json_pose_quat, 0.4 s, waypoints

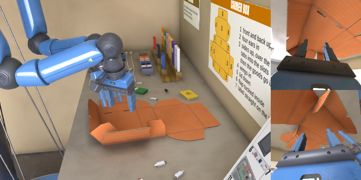R 503 -115 125, 4 25 -97, -93 36 6, 69. L 443 -2 82, 25 -30 -92, 81 59 3, 54. Base. Camera 683 -981 557, -14 91 -40, 99 12 -6
{"right": {"position": [0.503, -0.115, 0.125], "rotation": [0.087, -0.560, 0.819, 0.094], "gripper": 0.069}, "left": {"position": [0.443, -0.002, 0.082], "rotation": [0.186, 0.445, 0.872, -0.079], "gripper": 0.054}, "base": [0.000, 0.000, 0.000]}

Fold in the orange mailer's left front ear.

{"right": {"position": [0.488, -0.066, 0.058], "rotation": [0.104, -0.774, 0.608, 0.141], "gripper": 0.080}, "left": {"position": [0.352, 0.050, 0.097], "rotation": [0.167, 0.184, 0.968, 0.008], "gripper": 0.042}}
